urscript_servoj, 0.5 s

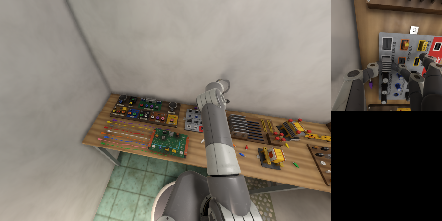R joints -30 77 -42 59 28 72 134, 744 130 56, -4 -1 -100, -96 -27 4, 17, tips 0 -21 175, 30 94 176, 0 19 177, -30 95 177. Torso joints 869. Base. Head 26 53. Camera 6 190 930, 53 26 -80, 44 -90 0
servoj([-0.5294, 1.3485, -0.7252, 1.0300, 0.4831, 1.2587, 2.3350])
rq_move(227)
set_thumb([0.000, -0.021, 0.175])
set_index([0.030, 0.094, 0.176])
set_middle([0.000, 0.019, 0.177])
set_ring([-0.030, 0.095, 0.177])
set_torso([0.869])
set_base([0.000, 0.000, 0.0000])
set_head([0.4571, 0.9337])

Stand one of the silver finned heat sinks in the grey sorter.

servoj([-0.5309, 1.3525, -0.7221, 1.0347, 0.4945, 1.2405, 2.3376])
rq_move(252)
set_thumb([0.000, 0.004, 0.163])
set_index([0.030, 0.103, 0.172])
set_middle([0.000, -0.021, 0.155])
set_ring([-0.030, 0.105, 0.171])
set_base([0.000, 0.000, -0.0001])
set_head([0.4545, 0.9337])
